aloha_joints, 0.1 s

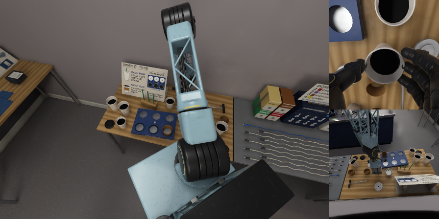R joints 20 64 -16 106 58 17 -38, 564 -327 148, 2 -1 -100, 71 -71 2, 68, tips 0 -46 176, 30 40 177, 0 46 179, -30 40 177. Torso joints 839. Base. Camera 1 169 1176, 47 -26 -84, -49 -87 0
[0.347, 1.125, -0.276, 1.851, 1.006, 0.294, -0.667, 0.45, 0.000, -0.046, 0.176, 0.030, 0.040, 0.177, 0.000, 0.046, 0.179, -0.030, 0.040, 0.177, 0.839, 0.000, 0.000, 0.000]

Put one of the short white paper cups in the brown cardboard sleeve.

[0.361, 1.069, -0.223, 1.946, 1.027, 0.228, -0.698, 0.35, 0.000, -0.041, 0.175, 0.030, 0.040, 0.177, 0.000, 0.041, 0.177, -0.030, 0.040, 0.177, 0.839, 0.000, 0.000, 0.000]
